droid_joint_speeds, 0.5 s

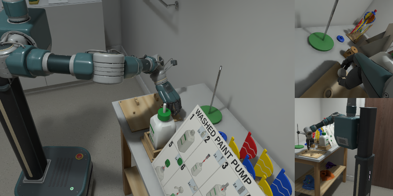R joints 95 13 -119 79 65 -81 126, 640 -50 37, 6 3 -100, 62 -79 1, 31, tips 15 23 124, 23 69 125, 6 69 125, -10 40 66, -21 39 60. Torso joints 615. Base. Camera 499 -914 816, 3 77 -64, 100 -1 4

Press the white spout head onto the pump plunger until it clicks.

[0.00, 0.00, 0.00, 0.00, 0.00, 0.00, 0.00, 0.88, 0.002, 0.027, -0.006, -0.001, -0.014, -0.002, -0.001, -0.014, -0.004, 0.002, 0.000, -0.003, -0.001, 0.000, -0.002, 0.000, 0.000, 0.000, 0.000]
